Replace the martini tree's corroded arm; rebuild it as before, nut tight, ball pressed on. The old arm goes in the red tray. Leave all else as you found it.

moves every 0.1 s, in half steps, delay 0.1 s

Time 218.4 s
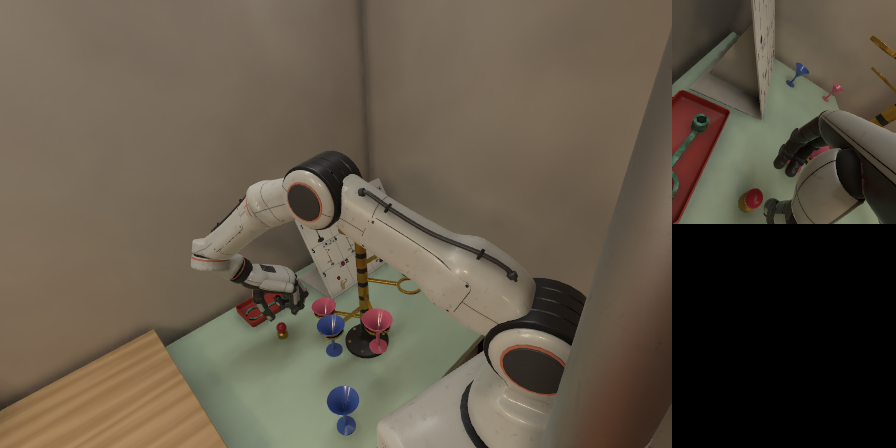C528 R444671442501600500589499546043t521534677i534598678m509599678r486557594l470555584e491553375

R494512501
hold
hold
R502518499501500502500
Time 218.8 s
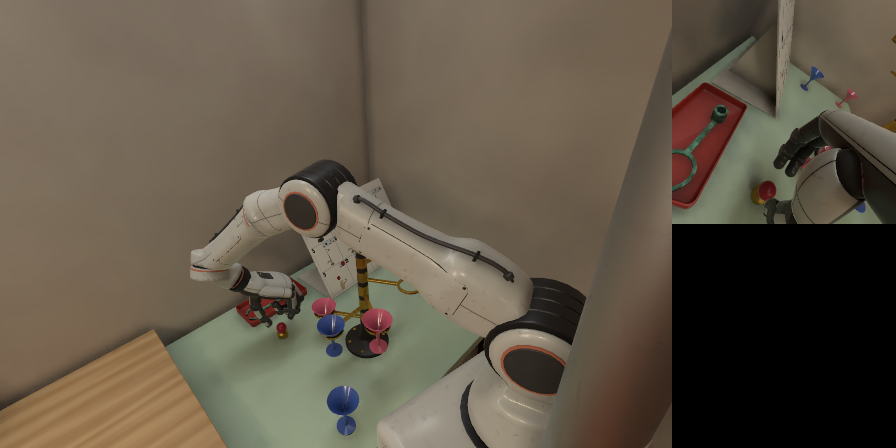C528 R442675443501600500585499552043t521534677i534598678m509599678r486557594l470555584e489555375

R500540500
R500556500
R500554500
R502542499
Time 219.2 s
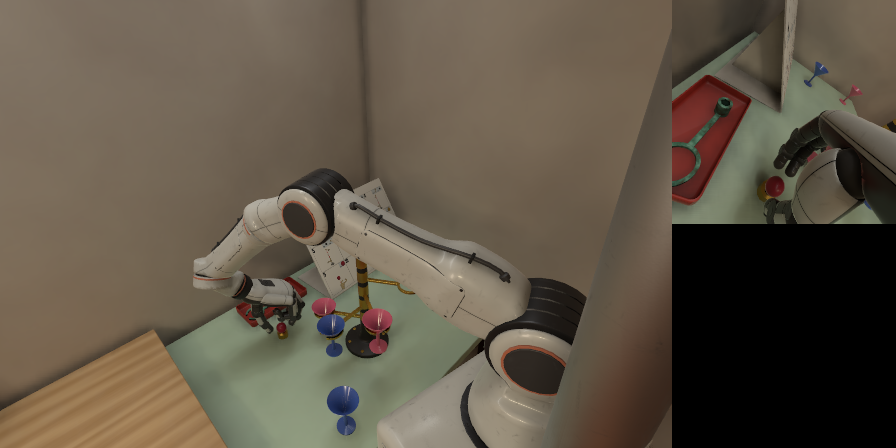C528 R441683443501600501585499552043t521534677i534598678m509599678r486557594l470555584e488560376

R504526498
R502510499
R502502499
hold
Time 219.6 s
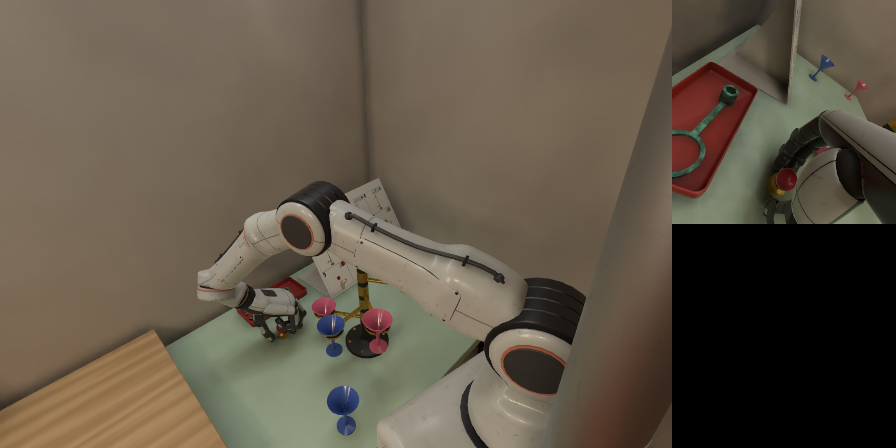C528 R441690443500600501585499552043t521535677i534598678m509599678r486557594l470555584e486565377

hold
Rt500502500i500498500m500498500
Rt500508500i500493500m500492500
Rt500512500i500489500m500488500
Rt500512500i500489500m500488500
Rt500507500m500498500
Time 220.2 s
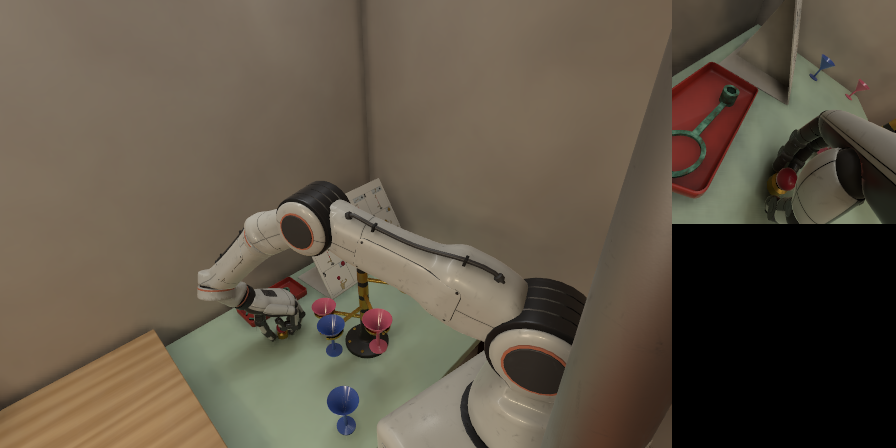C528 R441690443500600501585500552030t521541677i534592678m509592678r486557594l470555584e486565377

Rt500502499i500502500m500501499r500500499l500500499
Rt501506497i499500499m500499498r500500496l500501497
Rt501510496i499498498m500496497l501501496
R503496501t501509497i499496498r500500496l501501496
